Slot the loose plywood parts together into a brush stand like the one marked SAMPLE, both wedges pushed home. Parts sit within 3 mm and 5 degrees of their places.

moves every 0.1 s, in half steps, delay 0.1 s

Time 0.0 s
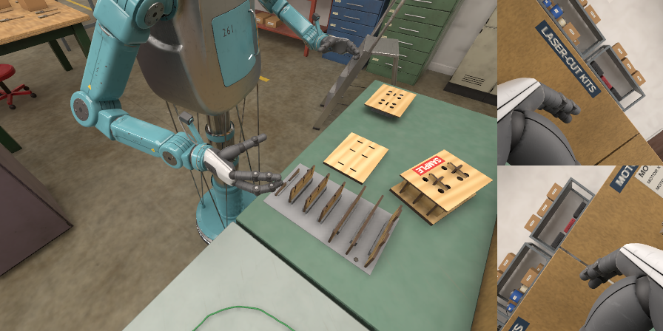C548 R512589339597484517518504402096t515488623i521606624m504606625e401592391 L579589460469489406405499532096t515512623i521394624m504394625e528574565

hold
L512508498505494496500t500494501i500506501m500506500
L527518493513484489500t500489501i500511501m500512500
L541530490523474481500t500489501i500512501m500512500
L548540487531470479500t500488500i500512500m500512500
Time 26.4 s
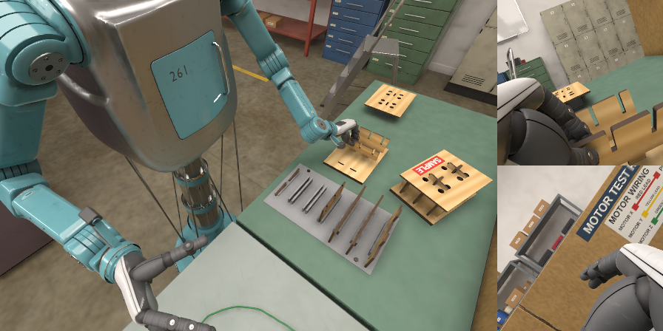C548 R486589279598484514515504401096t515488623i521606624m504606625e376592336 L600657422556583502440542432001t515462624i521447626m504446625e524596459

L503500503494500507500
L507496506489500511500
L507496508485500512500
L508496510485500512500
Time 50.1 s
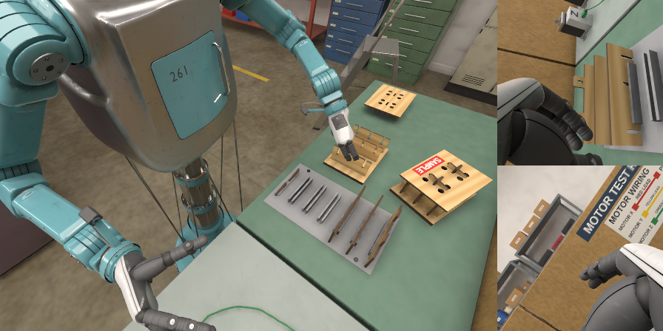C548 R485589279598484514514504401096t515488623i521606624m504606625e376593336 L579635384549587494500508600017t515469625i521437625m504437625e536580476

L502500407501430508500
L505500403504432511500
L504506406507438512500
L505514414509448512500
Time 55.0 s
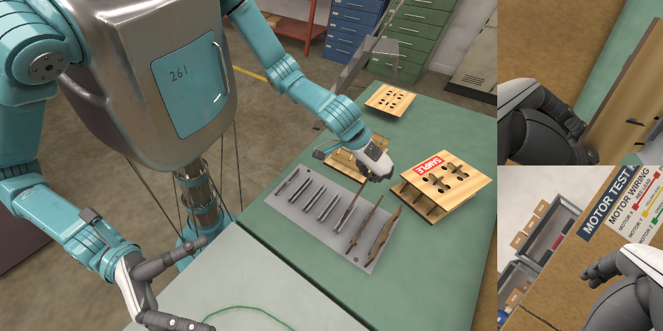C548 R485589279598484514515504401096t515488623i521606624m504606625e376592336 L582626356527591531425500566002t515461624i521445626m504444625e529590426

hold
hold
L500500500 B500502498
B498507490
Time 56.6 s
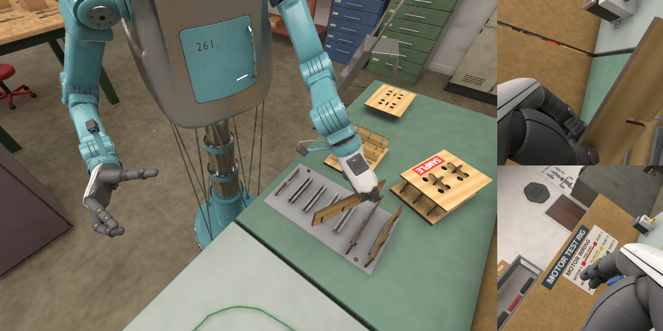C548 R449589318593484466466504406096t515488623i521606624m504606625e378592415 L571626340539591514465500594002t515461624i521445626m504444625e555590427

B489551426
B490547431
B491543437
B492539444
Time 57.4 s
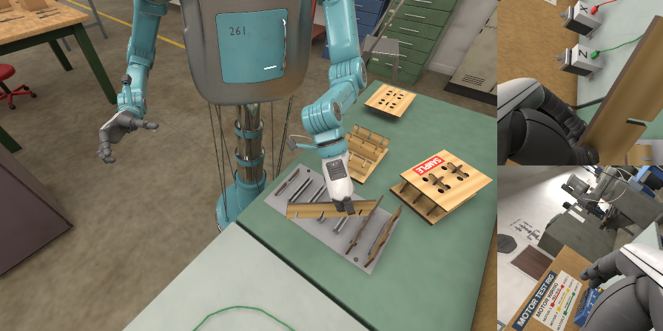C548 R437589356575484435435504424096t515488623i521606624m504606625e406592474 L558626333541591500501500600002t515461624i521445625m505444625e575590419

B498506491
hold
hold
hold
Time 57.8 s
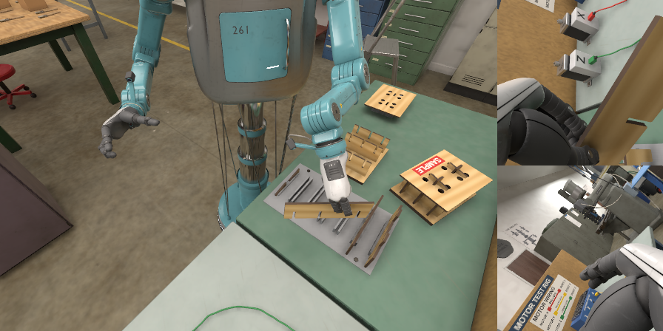C548 R436589358573484433433504426096t515488623i521606624m504606625e410592479 L557626332541591499503500600002t515461624i521445625m505444625e577590418

hold
hold
hold
hold
L504498506503510503500
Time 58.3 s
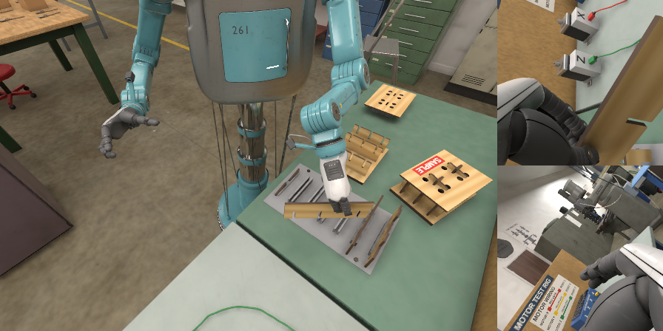C548 R436589358573484433433504426096t515488623i521606624m504606625e410592479 L557626332541591499503500600002t515461624i521445625m505444625e577590418

L515496513506522506500
L527492521510540509500t501490497
L536490524513554513500
L546488521512562516500
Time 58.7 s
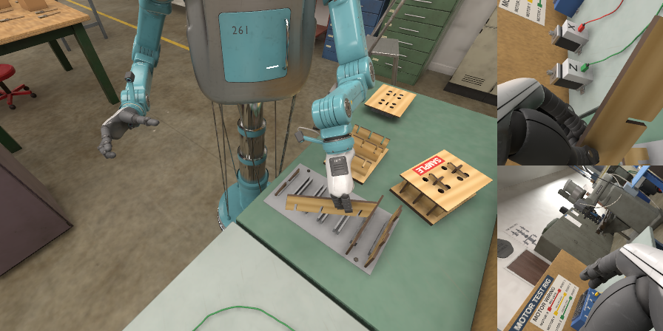C548 R436589358573484433433504426096t515488623i521606624m504606625e410592479 L559625334538592497514497599002t515461624i521445625m505444625e584591421

L554490515511564518500
L562490516509564518500
L570490523506564519500
L575492541502566520500
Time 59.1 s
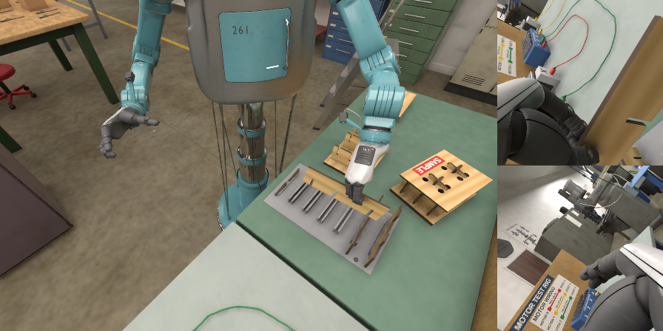C548 R436589358573484433433504426096t515488623i521606624m504606625e410592479 L568623338525596490556494582002t515461624i521445625m505444625e602586427

L578492559498566518500
L573496580494564517500
L565500599493562516500
L551502613490560511500
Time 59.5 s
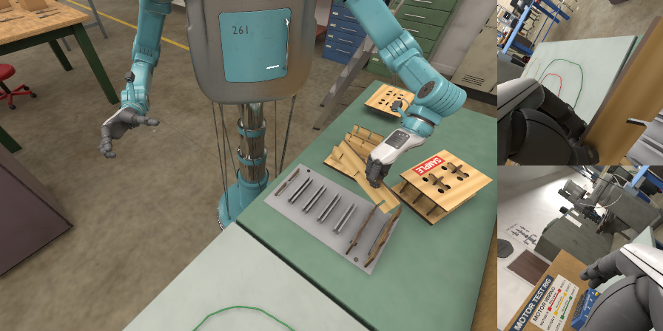C548 R436589358573484433433504426096t515488623i521606624m504606625e410592479 L583622348507598483588502547002t515461624i521445625m505444625e617580436

L540504622489560509500
L530506628487558506500
L521508631488558505500
L512508632487558502500
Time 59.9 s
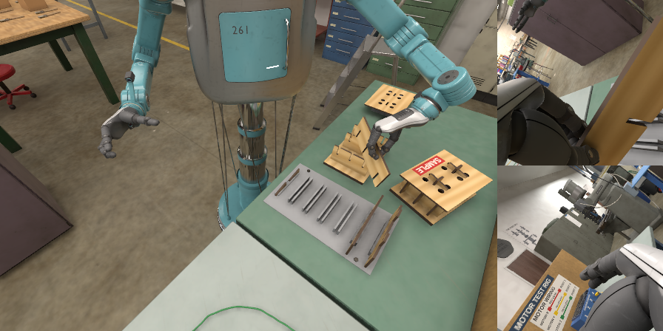C548 R436589358573484434433504426096t515488623i521606624m504606625e410592479 L593622375488596474599512500002t515461624i521445625m505444625e626576454

L508510631485558499500
L503512632484558497500
L500514630485558495500
L498524617487554496500
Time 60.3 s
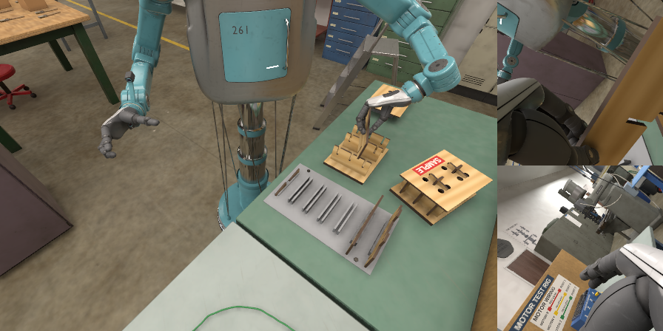C548 R436589358573484434433504426096t515488623i521606624m504606625e410592479 L594624402477593470591509459002t515461624i521445625m505444625e633567471

L496538596489546494500
L498552558495528496500
L499558523
L501548503
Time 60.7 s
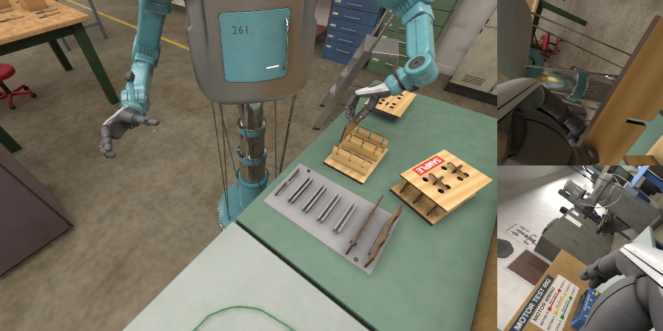C548 R436589358573484433433504426096t515488623i521606624m504606625e410592479 L593631422471591470574501432002t515461624i521445625m505444625e634560480

L500530500
hold
hold
L500500500t502490497
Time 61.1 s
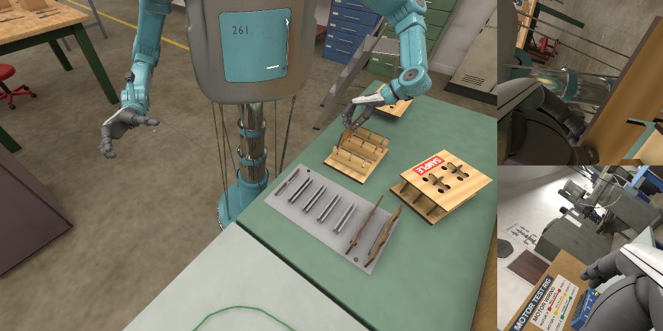C548 R436589358573484433433504426096t515488623i521606624m504606625e410592479 L593638422471591471573502432002t515461624i521445625m505444625e632565480

hold
hold
L500502500503502499500
L501506498505502497500
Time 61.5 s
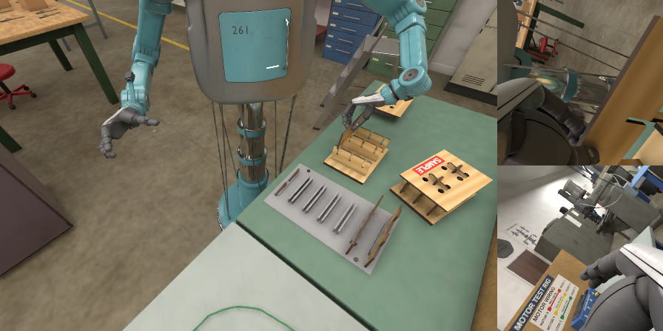C548 R436589358573484433433504426096t515488623i521606624m504606625e410592479 L593639422471591471573502432002t516461625i521445625m505444625e632565480

L501510498505500497500
L500510500505500497500
L500510500
L500510500
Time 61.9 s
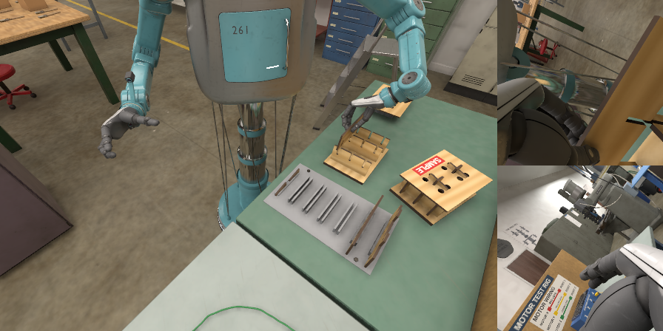C548 R436589358573484433433504426096t515488623i521606624m504606625e410592479 L593640422472593474573503431002t516461625i521445625m505444625e631567478

L500512500
L501512498
L500510500
L500510500
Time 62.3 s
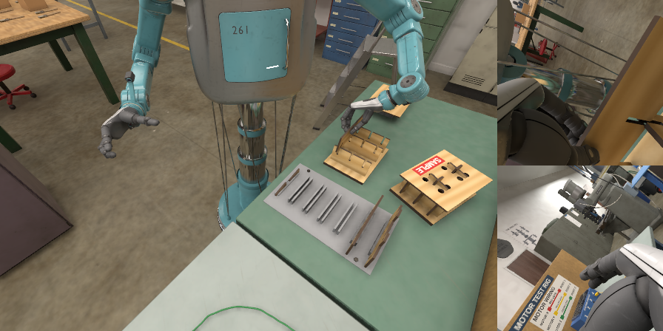C548 R436589358573484433433504426096t515488623i521606624m504606625e410592479 L593643422472593475573503431002t516461625i521445625m505444625e630569477

L500512500
L500512500
L500512500
L500510500
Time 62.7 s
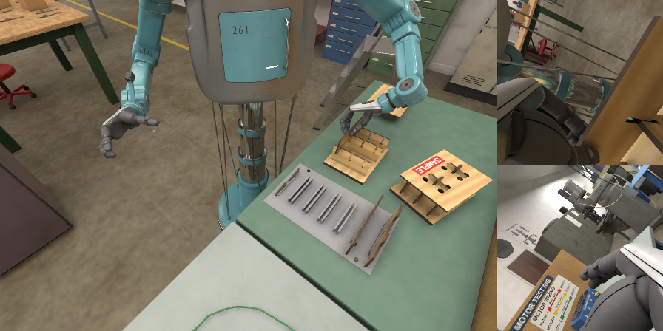C548 R436589358573484433433504426096t515488623i521606624m504606625e410592479 L593645422472593475573503431002t516461625i521445625m505444625e630571477

L500510500
L500510500
L500512500
L500512500
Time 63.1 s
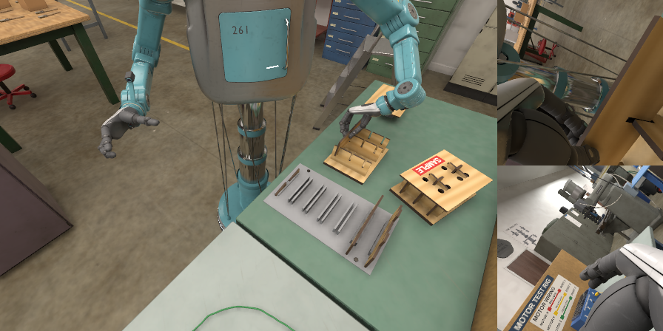C548 R436589358573484433433504426096t515488623i521606624m504606625e410592479 L593648422472593475573503431002t516461625i521445625m505444625e629572477

L500510500
L500510500
L500510500
L500510500
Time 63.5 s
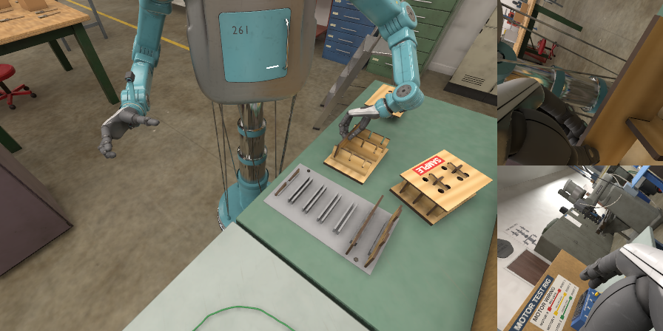C548 R436589358573484433433504426096t515488623i521606624m504606625e410592479 L593650422472593475573503431002t516461625i521445625m505444625e628574477

hold
hold
hold
L500508500
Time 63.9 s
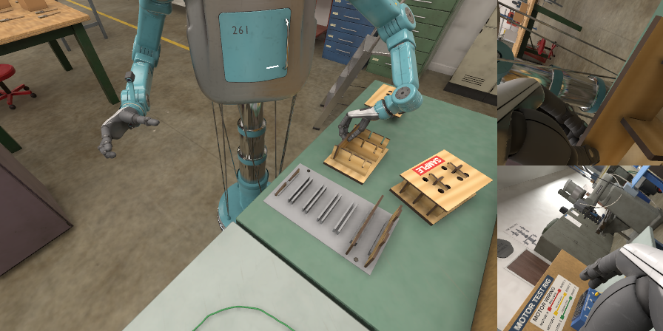C548 R436589358573484433433504426096t515488623i521606624m504606625e410592479 L593651422472593475573503431002t516461625i521445625m505444625e627575476

L500518500
L500526500
L500528500
L500524500
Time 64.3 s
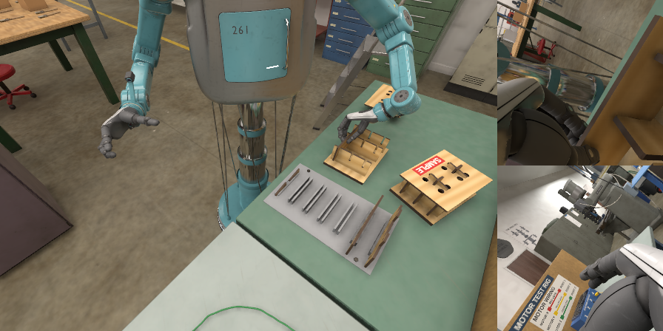C548 R436589358573484433433504426096t515488623i521606624m504606625e410592479 L593655422472593475573503431002t516461625i521445625m505444625e626577476

L500516500t501492497i500505498m500502499
Lt500497500i500502500m500501500
Lt500501500i500499500m500499500
Lt500501500i500499500m500499500
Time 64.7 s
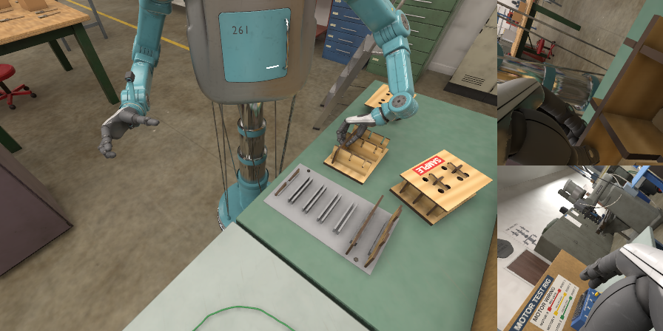C548 R436589358573484433433504426096t515488623i521606624m504606625e410592479 L593658422472593475573503431003t516462625i521444626m505444625e624579475

Lt500502500i500498500m500498500
Lt500502500i500498500m500497500
Lt500506500i500495500m500494500
Lm500496500
hold
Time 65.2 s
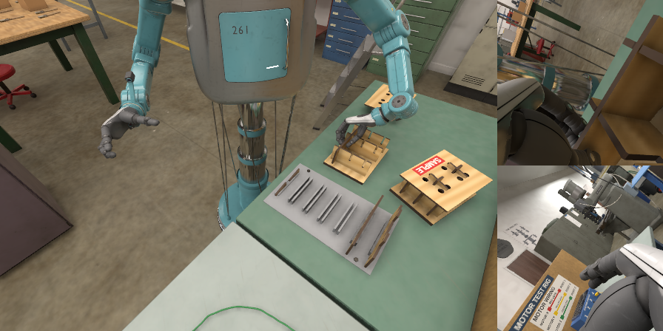C548 R436589358573484433433504426096t515488623i521606624m504606625e410592479 L593658422473593475573503431012t515466625i521440626m505439625e624579475

hold
hold
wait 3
L505488504
L508470507
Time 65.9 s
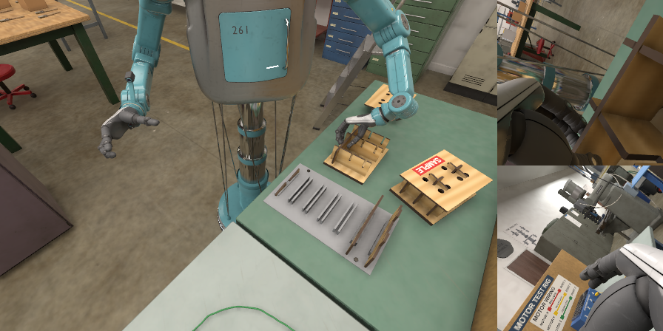C548 R436589358573484433433504426096t515488623i521606624m504606625e410592479 L593658422472593475573503431016t515469625i521438626m505438625e624579475

L508438507
L505412504500498500500
L501406492506490502500
L499418479511480504500
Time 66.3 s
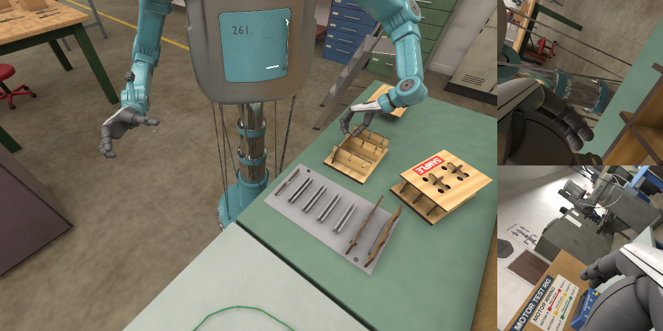C548 R436589358573484433433504426096t515488623i521606624m504606625e410592479 L595644423473593475574503432016t515469625i521438626m505438625e630570478

L497448459520464504500
L494478441527452507500
L494494433532444506500
L495498431532440504500
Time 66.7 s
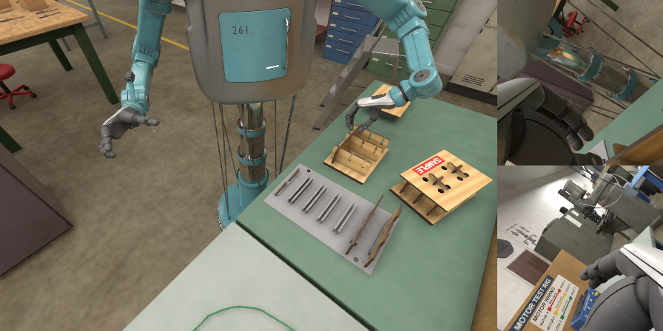C548 R436589358573484433433504426096t515488623i521606624m504606625e410592479 L594635414476596483589515457016t515469625i521438626m505438625e631568475

L496500429532440504500
L496500427532440504500
L498500428533440502500
L499500426532440500500
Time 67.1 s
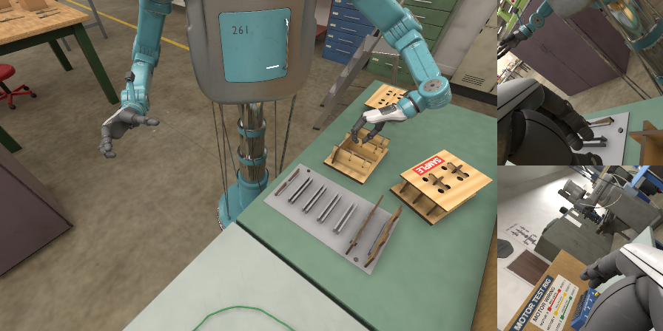C548 R436589358573484433433504426096t515488623i521606624m504606625e410592479 L594634401478597495598522498016t515469625i521438626m505438625e628575467

L499500426530440499500
L499500426529438501500
L500500429527438500500
L500500429525436500500
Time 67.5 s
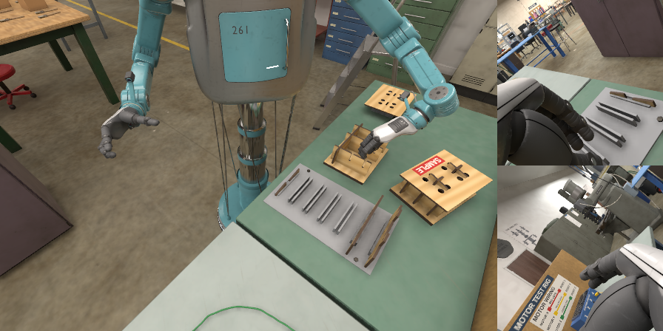C548 R436589358573484433433504426096t515488623i521606624m504606625e410592479 L593634384476597509585516550016t515469625i521438626m505438625e625579459

L498500428523436499500
L498500430520436498500
L496500434518434497500
L494500435515432499500
